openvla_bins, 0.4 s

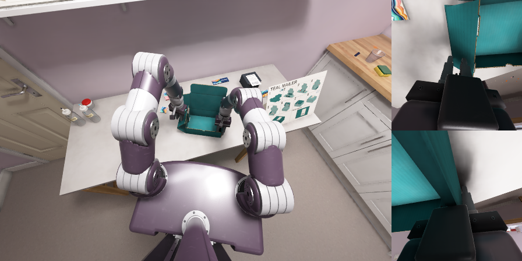R 162 12 923, -6 73 68, 99 15 -7, 26. L -99 -81 863, 0 47 88, 91 36 -19, 20. Base. Camera 843, 0 -47 -88

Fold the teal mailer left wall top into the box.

128 128 128 128 128 128 71 145 128 125 128 105 84 163 128 128 128
